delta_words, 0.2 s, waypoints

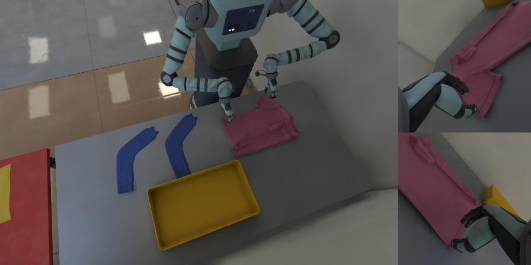R 204 954 503, 0 100 -1, 34 -1 -94, 37, tips 13 15 104, 18 64 106, 3 64 106. L 470 949 665, 0 100 0, -50 0 86, 32, tips 13 -19 104, 18 -61 105, 4 -66 105. Base. Camera 998, 4 92 39, 100 -4 0

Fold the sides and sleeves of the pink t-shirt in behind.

R down 2 open 1t500500500i500500500m500501500 L left 1 down 8 away 3 tipaway 0 open 2t500503501i500499500m500503501
